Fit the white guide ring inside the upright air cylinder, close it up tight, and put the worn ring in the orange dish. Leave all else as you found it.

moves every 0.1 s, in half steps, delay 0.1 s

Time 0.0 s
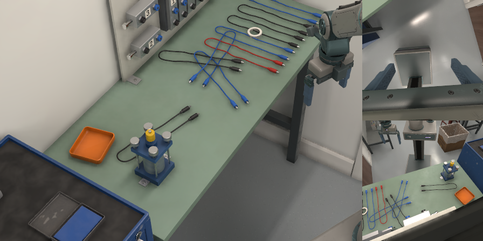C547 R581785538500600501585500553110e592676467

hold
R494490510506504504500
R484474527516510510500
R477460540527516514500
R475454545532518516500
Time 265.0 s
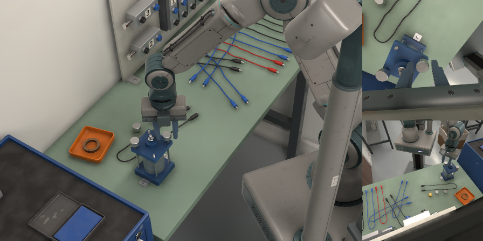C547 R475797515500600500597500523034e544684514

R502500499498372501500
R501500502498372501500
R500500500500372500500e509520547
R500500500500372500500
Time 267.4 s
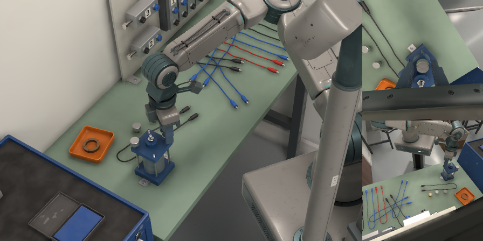C547 R475797515500600500535500406034e549725561

hold
R502500499500550500466
R502500499500600500500e505464482
R502500499500626500500
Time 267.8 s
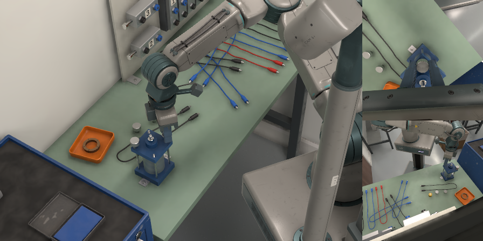C547 R475797515500600500503500400023e550721559

R502500499502628499500e502454472
R502500499502628499500
R502500499502630499500
R502500499502630499500e500450462
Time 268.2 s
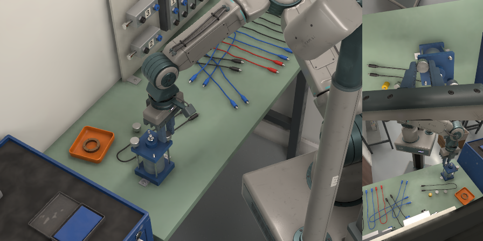C547 R475797515500600500424500435023e550711553

R502500499500628500500
R502500499499628498500
R502500499499628498500
R502500499501628497500e493456452
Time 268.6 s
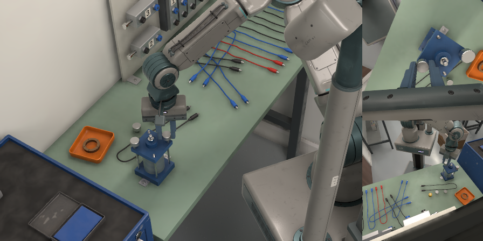C547 R475797515499600500402499519023e550702544

R502500499501628497500
R502500499501628497500
R502502499501628497500
R502502499499628498500e490470451
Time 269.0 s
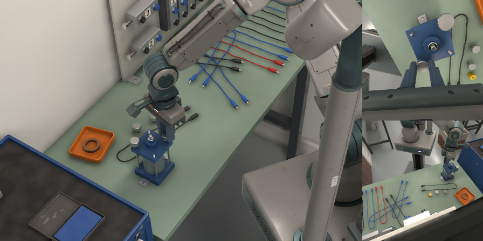C547 R475797515499600500454500589023e549693534

R500502500499628498500
R500502500499628498500
R500502500499628498500e487478455
R500502500499628498500
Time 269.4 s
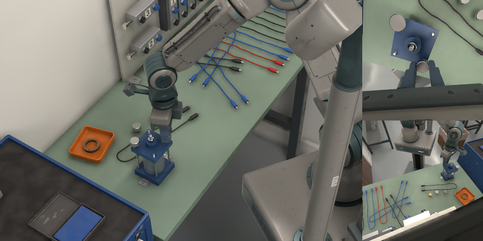C547 R475797515500600500540500592023e547688524

R500502500499628498500
R500502500502628499500e490486460
R500502500502628499500
R500502500501628497500
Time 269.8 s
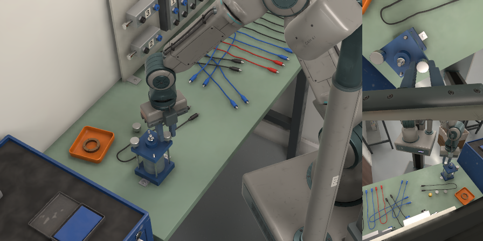C547 R475797515499600500597501526023e545685516

R502502499499628498500
R502502499500628500500
R502502499502620499500
R502502499501578497500
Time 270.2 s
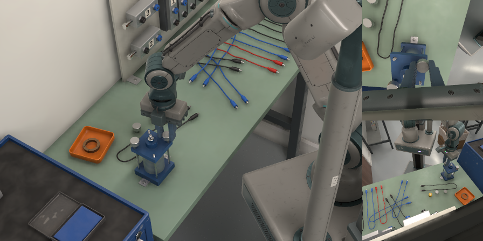C547 R475797515499600500581501442023e543683508

R502502499499532498500
R502502499500506500500
hold
hold
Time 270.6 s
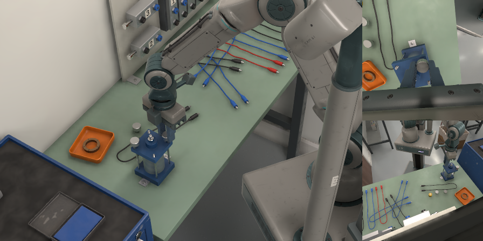C547 R475797515499600500572500430023e543682506

hold
R502502499500448500511e504506522
R502502499500398500500
R500502500500372500500
R500500500500370500500
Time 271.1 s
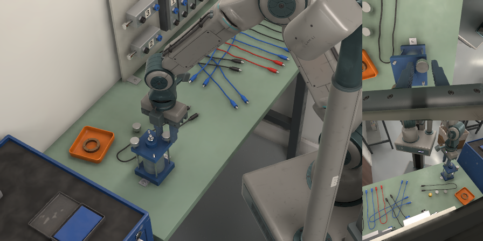C547 R475798515500600500594500467034e544684511

R500500500500372500500
R501498502500372500500e510514544
R500500500500372500500
R500500500498372501500
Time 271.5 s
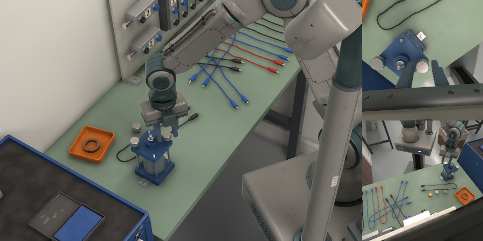C547 R475797515500600501584500554034e546686519

R500500500498372501500
R500498500500372500500
R500500500500372500500e509528551
R500500500500372500500
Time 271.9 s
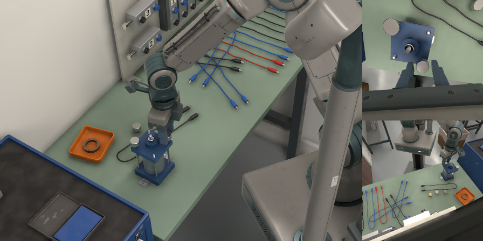C547 R475797515500600500511500599034e548690529

R501500502500372500500
R500500500500372500500e507536552
R500500500500372500500
R501500502500372500500
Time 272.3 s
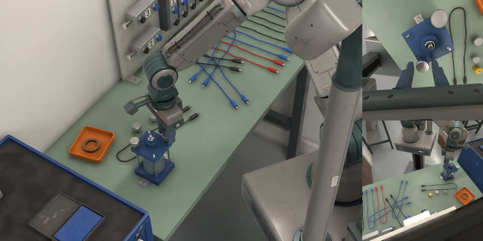C547 R475797515500600500429500570034e549697539

R500500500500372500500e506544550
R501500497500372500500
R500502500498372501500
R500500500498372501500e503550543
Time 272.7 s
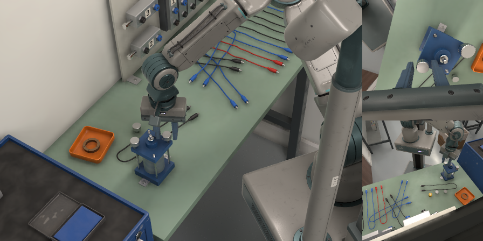C547 R475797515500600500401500488034e550706549

R500500500500372500500
R501500502500372500500
R501500502500372500500e499550536
R500500500500372500500
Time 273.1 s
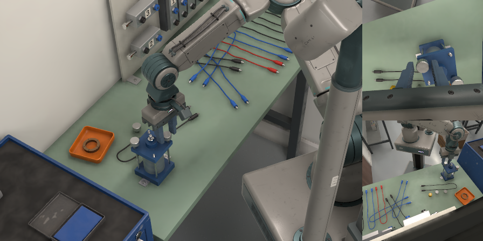C547 R475797515500600500447500415034e550716556

R500500500500372500500e496552529
R499500498500380500500
R500500500498422501500
R500500500498468501500
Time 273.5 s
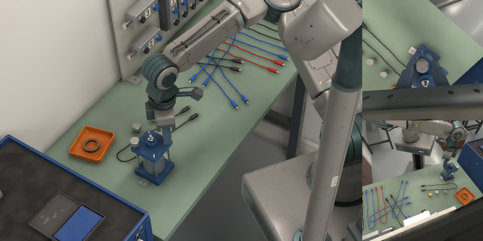C547 R475797515500600500529500404034e549725561

hold
hold
hold
R500500500500550500466
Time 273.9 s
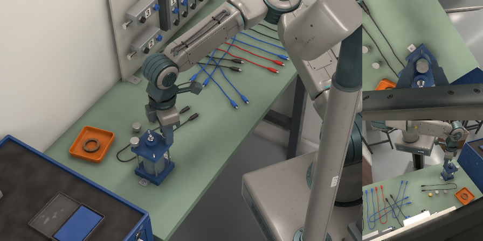C547 R475797515500600500534500406034e549725561

R500500500502600499500e500464482
R502500499502626499500
R500500500500628500500
R500500500502628499500e501452469
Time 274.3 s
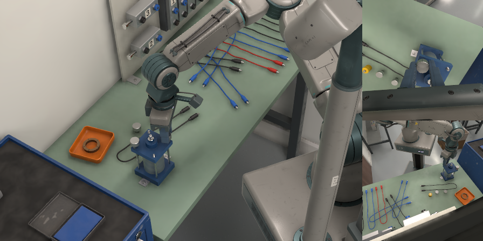C547 R475798515500600500470500405023e550719558

R502500499502628499500
R502500499500628500500
R502500499500628500500e499450461
R502500499502628499500
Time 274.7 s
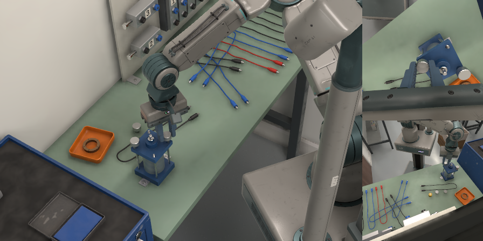C547 R475798515499600500403499475023e550707549

R502500499501628497500
R502500499501630497500e496458453
R502500499499630498500
R502500499499628498500
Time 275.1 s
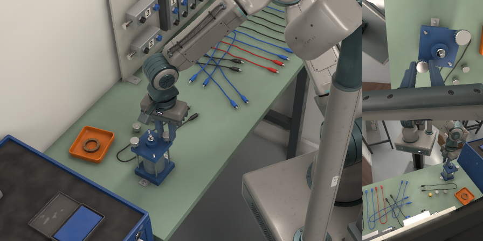C547 R475798515499600500420500560023e549698540

R502500499499628498500
R502500499501628497500e490468451
R502500499501628497500
R502500499499628498500
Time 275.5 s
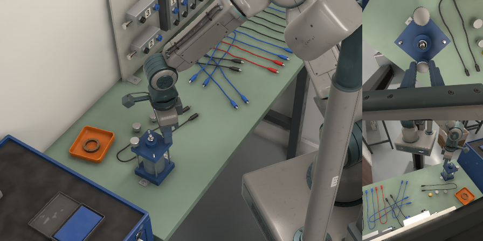C547 R475798515500600500497500600023e548691529

R502500499500628500500
R502500499500628500500e490480456
R502498499499628498500
R502498499499628498500
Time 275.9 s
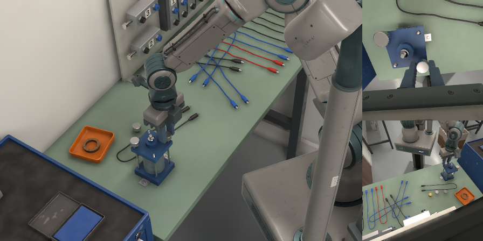C547 R475798515499600500569500573023e546687522

R502498499501628497500
R502498499501628497500
R502498499501628497500e491492467
R502498499501628497500
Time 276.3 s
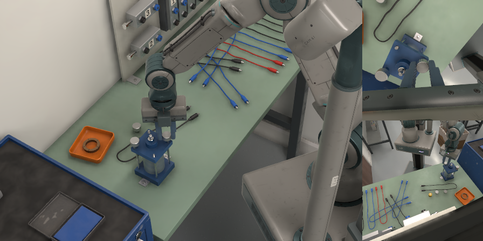C547 R475798515499600500598501481023e544684512

R502498499501620497500
R502498499501578497500
R502498499500532500500
hold
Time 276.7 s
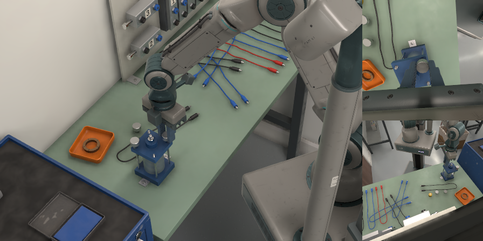C547 R475798515500600500572500431023e543683507

hold
R502498499500452500511
R502498499500406500500
R500498500500382500500
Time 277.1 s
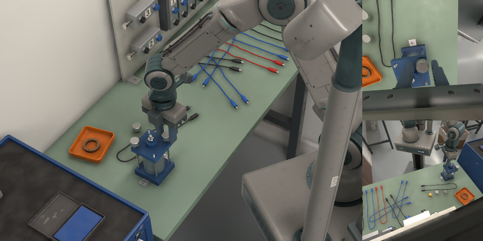C547 R475797515500600500589501455034e543683509

R500500500500382500500e508510540
R500502500500382500500
R501500502498382501500
R500500500499382498500
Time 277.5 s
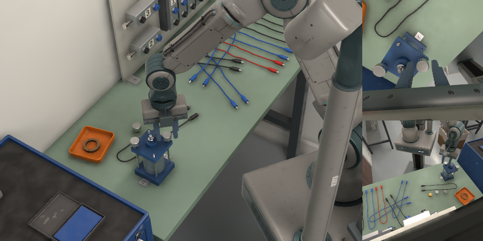C547 R475797515499600500594500535034e545685517

R500500500500382500500
R500500500500382500500
R501500502500382500500e512522548
R500500500500382500500
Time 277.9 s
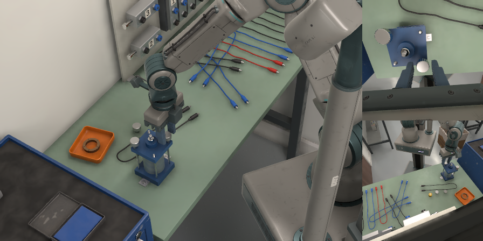C547 R475797515500600501537500593034e547688524

R500500500498382501500
R500500500500382500500
R500500500500382500500
R500500500500382500500e507534552
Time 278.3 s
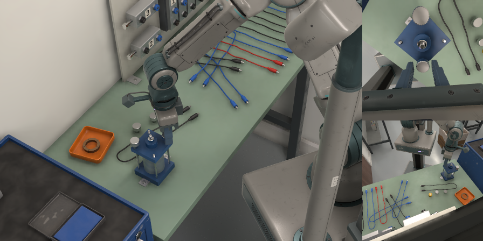C547 R475798515500600500457500590034e548693534

R500500500500382500500
R501500502500382500500
R500500500500382500500
R500500500500382500500e504544547
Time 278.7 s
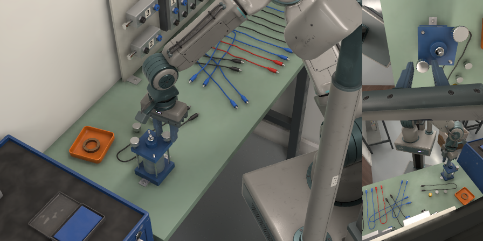C547 R475797515500600500404500529034e550701543

R500500500500390500500
R500500500500428500500
R500500500500470500500
R502500499
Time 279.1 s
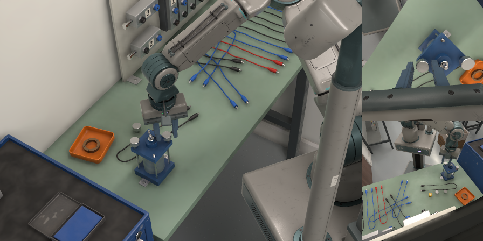C547 R475797515500600500403500477034e550707549

hold
hold
R500500500500546500466
R500500500500592500500e499468470
R500498500500618500500
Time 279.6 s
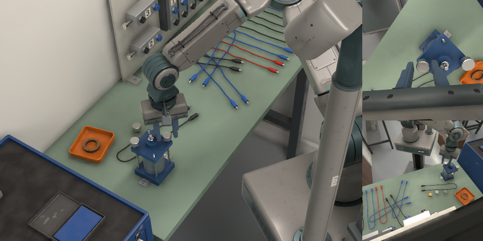C547 R475798516500600500400500496024e550703546

R502498499500620500500
R502498499500618500500e494462454
R502498499500618500500
R500498500499618498500
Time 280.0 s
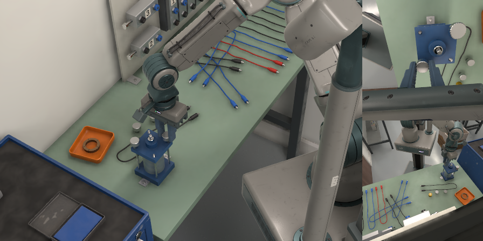C547 R475798516500600500430500571023e549696537

R500498500499618498500
R500498500501618497500e491472453
R500498500501618497500
R500498500499618498500
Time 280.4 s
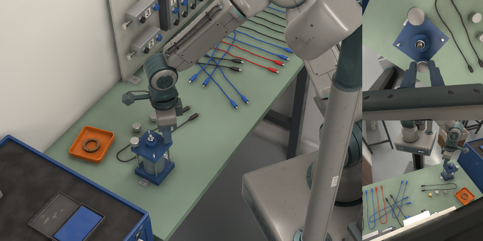C547 R475798515500600500505500600023e547690527

R500498500500618500500
R500498500502618499500e493482461
R500498500502618499500
R500498500502618499500
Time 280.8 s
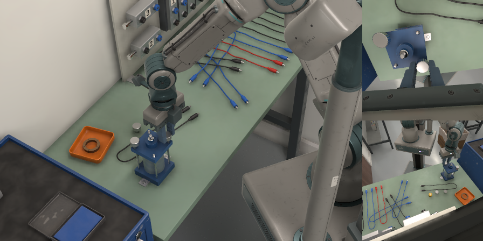C547 R475798515500600500577500564023e546686519

R500498500502614499500
R500498500500590500500
R500500500500492500500
hold
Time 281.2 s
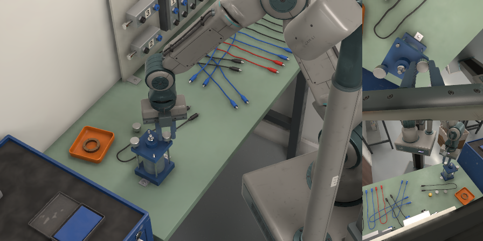C547 R475798515500600500600500506023e544684514

hold
hold
hold
R500500500500542500500
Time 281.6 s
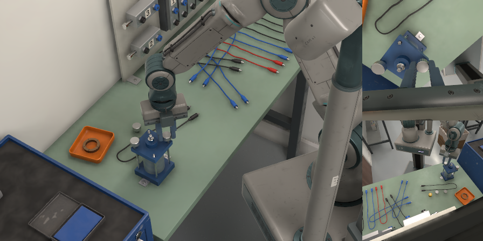C547 R475798515500600500597500523023e544685515

R500500500500588500500
R500498500500614500500
R500498500500610500500e494494474
R501498502500574500500
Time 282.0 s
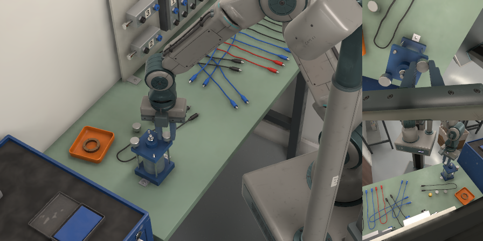C547 R475798515500600500595500467024e543683509

R501498502500532500500
hold
hold
hold
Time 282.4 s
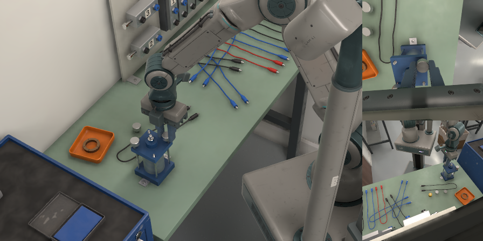C547 R475798515499600500585500447023e543683509

hold
R500498500502500499516
hold
R502500499
hold
R500488500
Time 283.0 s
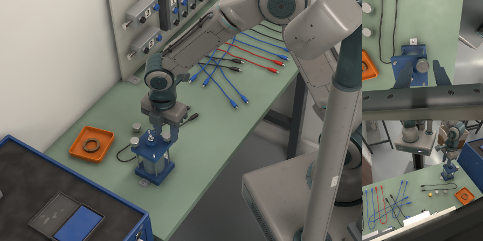C547 R475798515500600501585501447039e543683508

R499466498
R495452498498476501500
R488454497498434501500
R479464499499398498500
